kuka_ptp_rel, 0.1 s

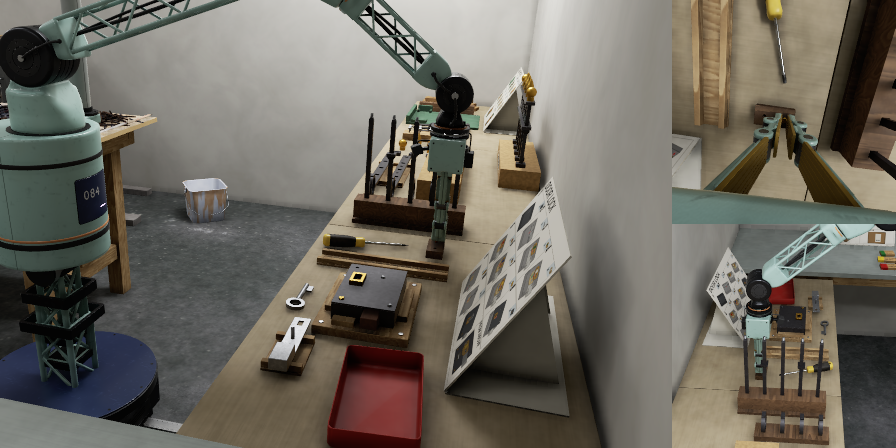R joints -6 65 65 0 50 6, 1023 107 812, 0 0 -100, -1 100 0, 9. Torso joints 150. Base. Camera 1087 -1349 1362, -20 91 -35, 97 23 4

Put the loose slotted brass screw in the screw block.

PTP_REL {A1 0.01, A2 0.31, A3 -0.31, A4 0.00, A5 0.02, A6 0.00}
GRIP(0.0)
